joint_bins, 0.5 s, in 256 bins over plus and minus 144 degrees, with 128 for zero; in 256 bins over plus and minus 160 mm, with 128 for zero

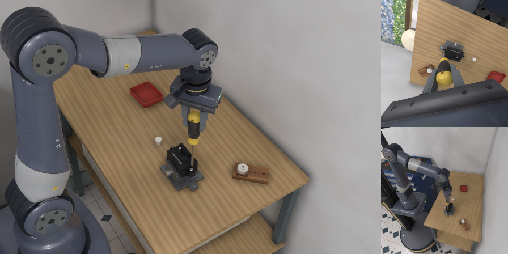R joints 3 16 90 2 71 -33, 457 -17 242, 5 3 -100, -49 87 0, 31. Torso joints 455. Base. Camera -57 -607 997, 46 54 -70, 78 -62 4

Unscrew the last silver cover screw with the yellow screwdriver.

126 128 128 125 129 186 50 128 128 128 128
